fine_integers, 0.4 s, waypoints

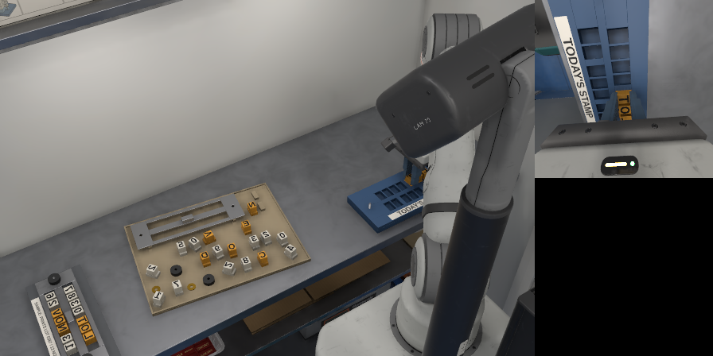R 492 -324 42, 0 0 -100, 100 0 0, 20. Base. Camera -361 558 1159, 64 -34 -68, -50 -86 -4
49180,-32393,4207,-22249,-22145,39,1975,0,0,0

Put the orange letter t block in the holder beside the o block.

49178,-32389,4121,-22252,-22167,44,3008,20,0,0
